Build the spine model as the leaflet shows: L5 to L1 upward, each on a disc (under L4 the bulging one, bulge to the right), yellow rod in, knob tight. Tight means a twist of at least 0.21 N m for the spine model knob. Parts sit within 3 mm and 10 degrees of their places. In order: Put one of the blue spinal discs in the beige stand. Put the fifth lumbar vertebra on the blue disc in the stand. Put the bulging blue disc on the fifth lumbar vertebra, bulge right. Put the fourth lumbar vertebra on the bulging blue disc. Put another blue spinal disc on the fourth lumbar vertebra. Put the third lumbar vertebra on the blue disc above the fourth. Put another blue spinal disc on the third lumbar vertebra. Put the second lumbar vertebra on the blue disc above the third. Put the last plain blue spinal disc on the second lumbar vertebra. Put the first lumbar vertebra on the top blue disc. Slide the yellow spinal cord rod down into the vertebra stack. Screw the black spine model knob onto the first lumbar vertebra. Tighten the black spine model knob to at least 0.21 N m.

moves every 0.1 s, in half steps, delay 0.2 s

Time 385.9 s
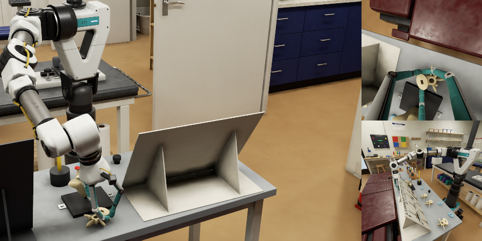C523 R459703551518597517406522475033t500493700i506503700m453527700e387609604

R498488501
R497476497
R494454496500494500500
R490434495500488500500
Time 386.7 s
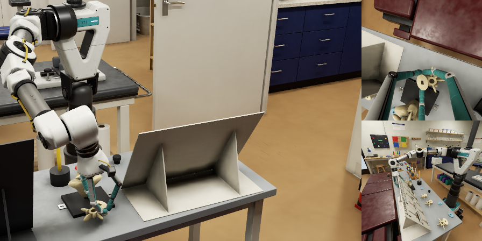C523 R457695549517597518407522470032t500495699i506505700m452528700e387606604

R443388503500448500500
R446394504500448500500
R450398509500448500500
R454398514501448502500
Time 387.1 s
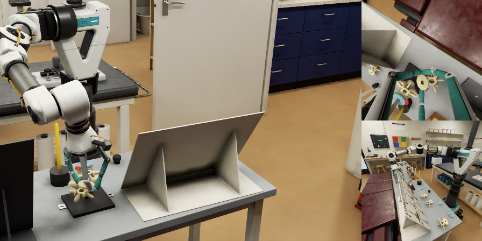C523 R448676549512597521419522445032t500495699i506505700m452528700e382593604

R465398525501448502500
R475398536501448502500
R490398551501448502500
R505398562501448502500
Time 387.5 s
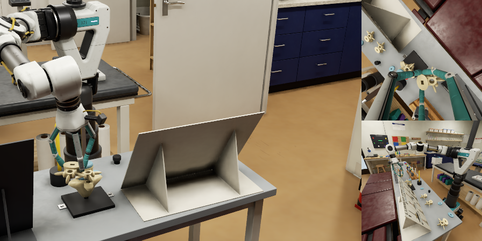C523 R441662551506597523435522427032t500495699i506505700m452528700e380588605

R520396574500448500500
R529392574500448500500
R523394568500456500500
R508404559501464502500e505452517
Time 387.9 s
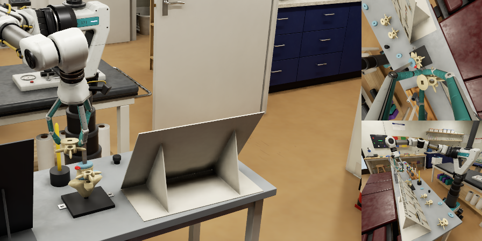C523 R441645560498597524461521410032t500495699i506505700m452528700e378576607

R488432552501478502500e482460514
R475458546
R475480536502494499500
hold
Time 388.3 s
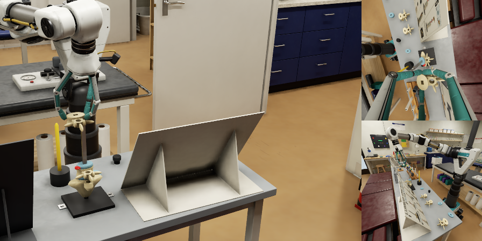C523 R442632568494597523478521405032t500495699i506505700m452528700e378570609

hold
hold
hold
hold
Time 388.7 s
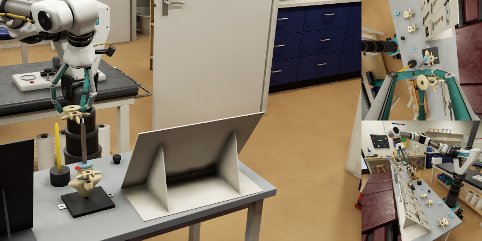C523 R439630572493597523480522404032t500495699i506505700m452528700e373568610

hold
hold
R501498502
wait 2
R501498504
hold
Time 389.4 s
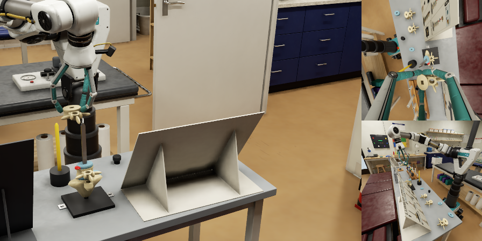C523 R439630572493597524480522405032t500495699i506505700m452528700e373568610

hold
R513498521496500500500
R524498538493498498500
R530500548491498499500
R527502547493498498500
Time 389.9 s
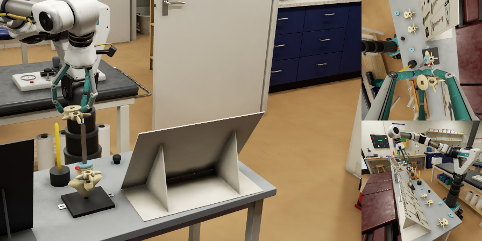C523 R440630573493597523480521404032t500495699i506505700m452528700e373568610

R520506535495498498500
R514508525
R508510514
R504512509
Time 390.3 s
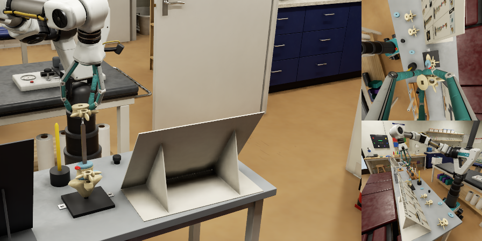C523 R444631579494598519482518403032t500495699i506505700m452528700e371567610

R500512506
R500512504
R500512504
R500514504
